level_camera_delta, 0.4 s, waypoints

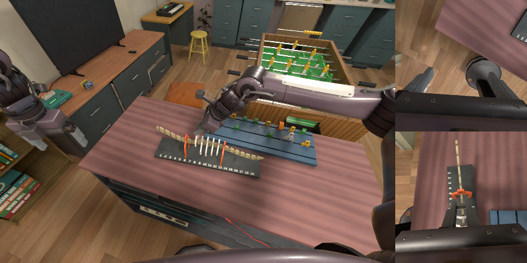R 1 490 419, -52 84 12, 23 0 97, 17. L -410 411 294, 0 100 0, 99 0 11, 110. Base. Head -7 50. Camera 676, 0 77 64, 100 0 0

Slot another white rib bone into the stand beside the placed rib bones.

R500528501500500500483 L500500500 B500500500
